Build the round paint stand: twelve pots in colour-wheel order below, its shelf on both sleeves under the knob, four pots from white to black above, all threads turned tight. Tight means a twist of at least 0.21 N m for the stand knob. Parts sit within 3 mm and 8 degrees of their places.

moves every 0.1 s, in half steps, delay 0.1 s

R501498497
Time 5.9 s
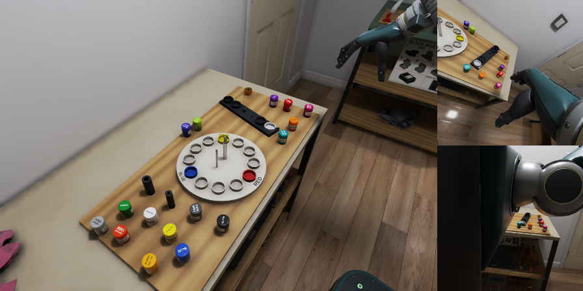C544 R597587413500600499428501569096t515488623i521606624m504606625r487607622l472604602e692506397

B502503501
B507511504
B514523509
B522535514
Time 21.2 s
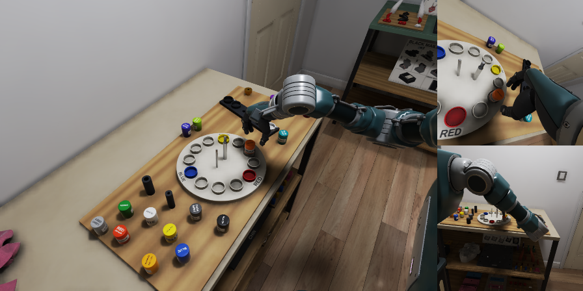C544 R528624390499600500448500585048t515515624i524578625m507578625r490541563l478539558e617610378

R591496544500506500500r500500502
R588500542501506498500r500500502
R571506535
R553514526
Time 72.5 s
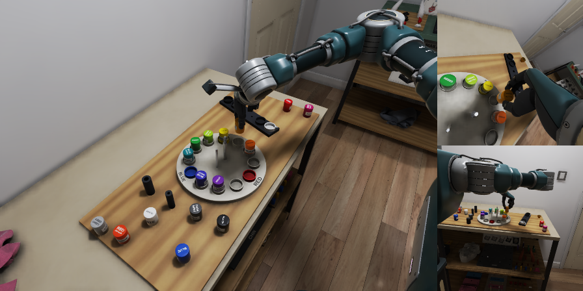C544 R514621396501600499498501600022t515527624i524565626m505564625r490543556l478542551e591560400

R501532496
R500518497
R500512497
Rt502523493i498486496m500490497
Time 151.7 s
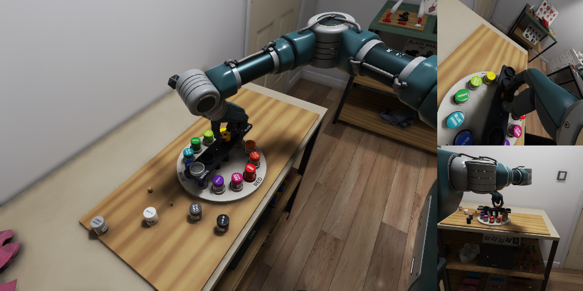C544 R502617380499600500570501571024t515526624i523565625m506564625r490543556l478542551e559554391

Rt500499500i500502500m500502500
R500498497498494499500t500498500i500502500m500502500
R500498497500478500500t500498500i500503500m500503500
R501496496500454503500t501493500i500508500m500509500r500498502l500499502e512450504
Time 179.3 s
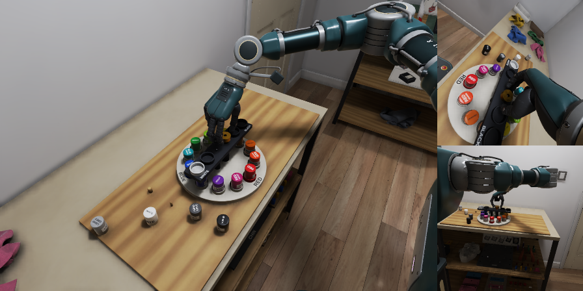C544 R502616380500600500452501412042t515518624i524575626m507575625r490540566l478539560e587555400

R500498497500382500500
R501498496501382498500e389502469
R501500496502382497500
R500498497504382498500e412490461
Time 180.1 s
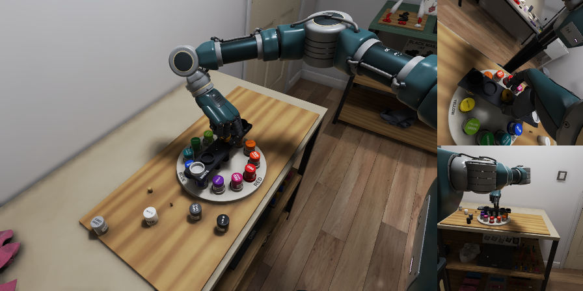C544 R501617380500600499592500460042t515518624i524575626m507575625r490540566l478539560e555555389

R501500498503454500500
R501498498503480500500
hold
hold
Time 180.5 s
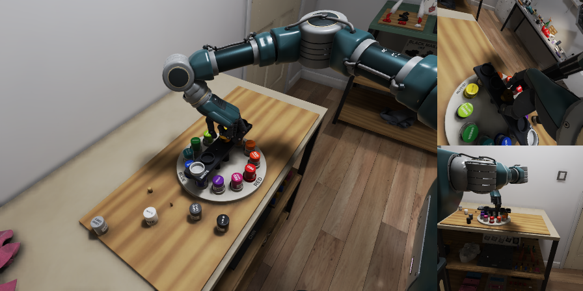C544 R501617380500600500599500488042t515518624i524575626m507575625r490540566l478539560e554554388

R500498497500500500500
hold
R501498498t500505500i500494500m500495500
Rt500510500i500489500m500489500
R503500500t500505500i500497500m500498500
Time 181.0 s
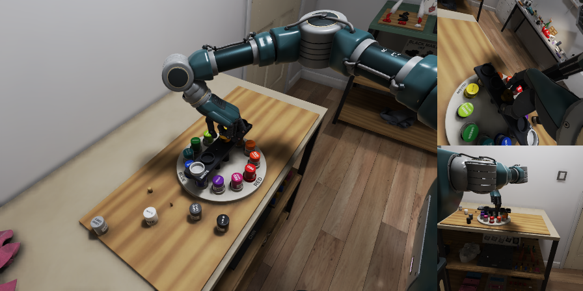C544 R501617380500600500599500488033t515523624i524570626m507570625r490540566l478539560e554554388

R501500498502502501500t500499500i500498500m500499500
R501500498502508501500t499502500
R500498497500518500500
R501498498500538500500t500504500
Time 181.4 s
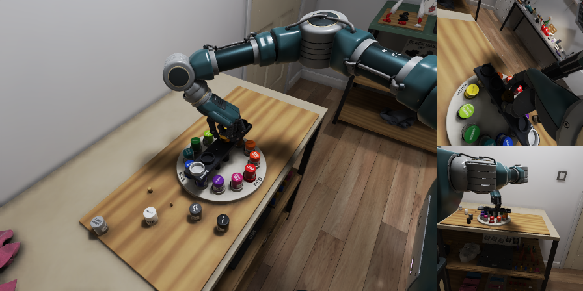C544 R501617380500600500598500482029t515526624i524569626m507570625r490540566l478539560e554554388

R501500496500566500500i499496499m500498499
R502500497500588500500t501510497i499492498m499494498r500500498l501500498
R501500498499596502500t502519494i498489497m499490497r500500497
R501498498499598502500t503522493i498488497m499491497l501500497
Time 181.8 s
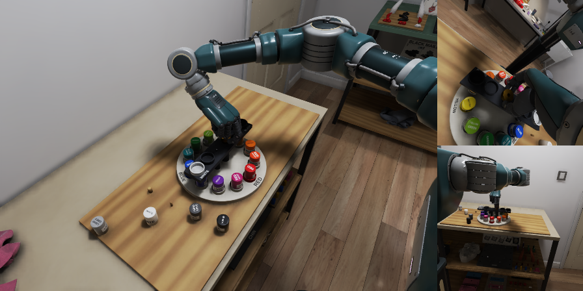C544 R501617380500600500574500433024t514528624i524567625m506567624r490540564l479540558e560558391

R502498497500598500500i498487497m500491497r500500497
R502498497500598500500t504519494i499488497r500500497l501500498
R501498496502596501500r500500497l500500498
R501498496502596501500r500500497l500500498
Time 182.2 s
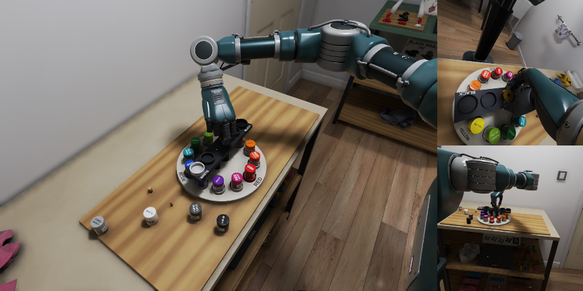C544 R501617380501600500514500401023t514528624i524566626m506566624r490540561l479540555e574561397

R501498496502598501500t503518495i498490497m500493498l500500498
R502498497502598501500t503517495m500494498r500501497l500501498
R500498497502598501500t503516495i498491497l500501498
R500498497499598502500t503515496i498491498m500495498r500501498l500501498
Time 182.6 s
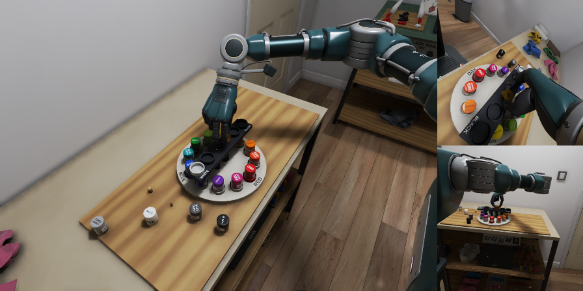C544 R502617380502600501447502415024t514528624i524566625m506566625r490540558l478540553e592562400

R500498497500598503500t503512497i499493498m500496499r500501498
R500498497502596501500t502511497i499494498m500498499l500501499
R500498497500596500500r500501499l500501499
R500498497499598502500r500502499
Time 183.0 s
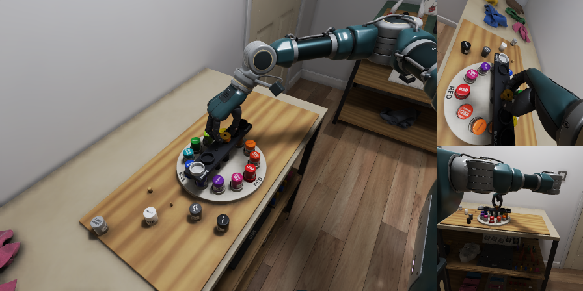C544 R502617380502600500405502468024t515527624i524566625m507566624r490541556l478542551e604559400

R498498496500598503500t502513497i499493499m499496499
R498498496500598503500t502518495i498491498m499494498
R500498497500600500500t503521494i498489498m499493498
R500498497500600500500i498490497
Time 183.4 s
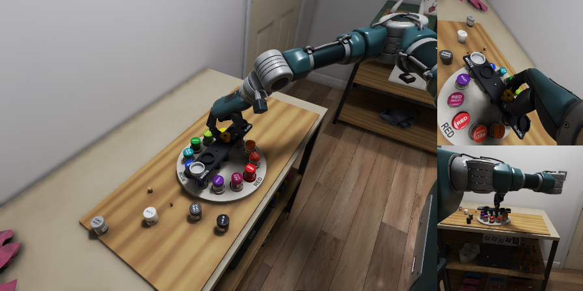C544 R502617380501600499407501535024t514528624i524566626m506565624r490543556l478542551e603560400

R498498499500600500500t504519495m500494498
R498498499500600500500t504517495i499491497m500495498
R498498499500600500500t504516496i499492498m501496499
R500498500500600500500t503515496i499493498
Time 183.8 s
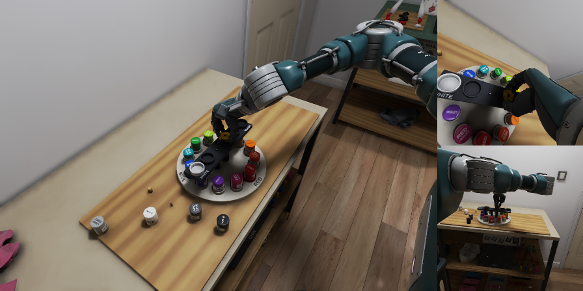C544 R502617380499600498451501587024t514527624i524565625m506565624r490543556l478542551e588564399

R500498500501598498500t504514496i499494498m500497499
R500498500501598498500
R500498497501600498500t504513497i499495499m500498499
R500498497500600500500t504516496i499494499m500497499
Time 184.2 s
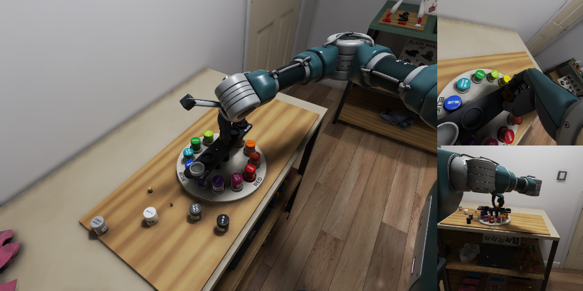C544 R502617380497600499518501598024t514526624i524565625m506565625r490543556l478542551e571568395

R501498498500600497500t504518495i499493498m500496498
R503496500500578497500i499492498m500495498
R501496498500542497500t505517496
R503496500
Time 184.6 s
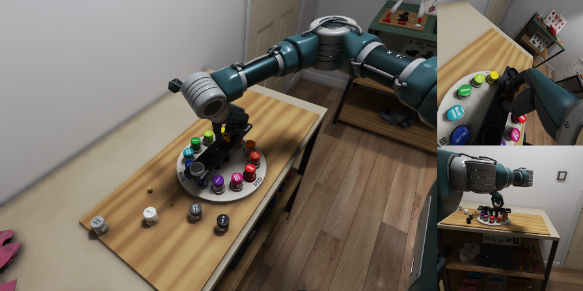C544 R502617380498600501564501577024t513527624i524566626m506566624r490543556l478542551e561557392

hold
Rt505515496
R500498497500500500500
hold
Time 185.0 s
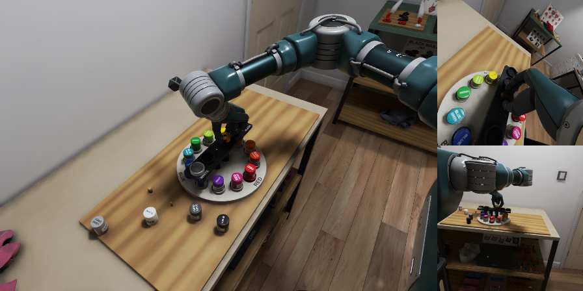C544 R502617380497600501565501576024t514527624i524566626m506566624r490543556l478542551e561557392

hold
R501498498
R501498498500500497500t503509498i499495499m500498499
R500498500498500493500t500501500i500499500m500499500e491488496
R500496500497500490500t500499500i500501500m500501500e490478497
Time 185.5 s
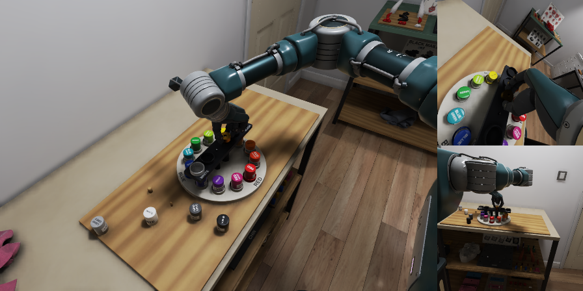C544 R502617380497600501565501576025t514527624i524566626m506566624r490543556l478542551e560556391

Rt500499500i500502500m500502500
R501498498500494497500t501499500i500503500m500503500
R502498497500478500500t501498500i500503500m500503500
R502498497500454500500t501493500i500508500m500507501r500498502l500499502e514454505
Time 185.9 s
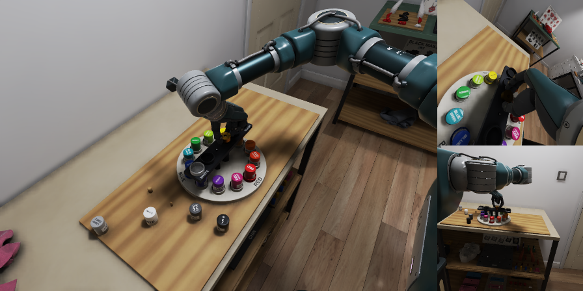C544 R502617380501600500562500578030t513524625i524569626m506568625r490543556l478542551e560554391

R502496497500424500500r500499504l500499503
R501496496498400499500t501496500r500497505l501498506e558456522
R504498495498388499500i500501500r500499506l500499504
R502496497500386500500l500500503
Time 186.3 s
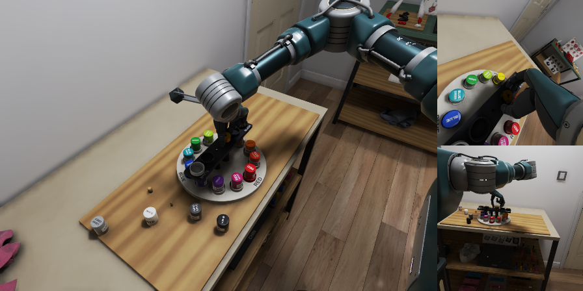C544 R502617380501600499510501600042t515518625i524576626m506575625r490540560l478540555e571545395

R502498497500388500500r500500504l500500502e602490527
R501500496500388500500r500500503l501499503
R500500497499388502500m500501500e605498515
R501498498499392502500
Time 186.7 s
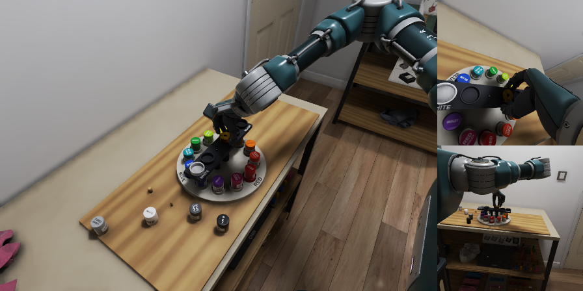C544 R502617379502600500435502576042t515518625i524575626m506575625r490540565l478539559e591544400

R502498501499404502500
R500500500499414502500
R500500500499422502500
R500498500499428502500
